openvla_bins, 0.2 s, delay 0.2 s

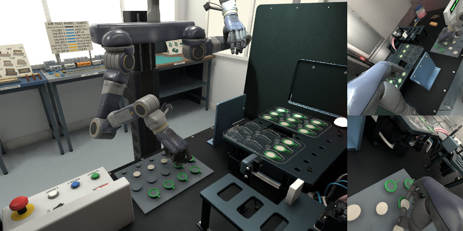R 14 172 777, 0 90 44, 87 22 -45, 11, tips 17 29 107, 18 64 108, 6 45 65, -10 42 58, -22 41 52. L 245 -295 931, 1 90 44, -16 -44 89, 96, tips 15 12 123, 21 -106 124, 4 -106 125, -13 -107 122, -28 -104 102. Base. Camera 1323, 0 -90 -44

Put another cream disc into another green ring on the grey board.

128 129 128 128 128 128 0 128 128 128 128 128 128 128 128 128 128 128 128 128 128 128 128 128 128 128 128 128 255 128 128 128 128 128 128 128 128 128 128 128 128 128 128 128 128 128 128
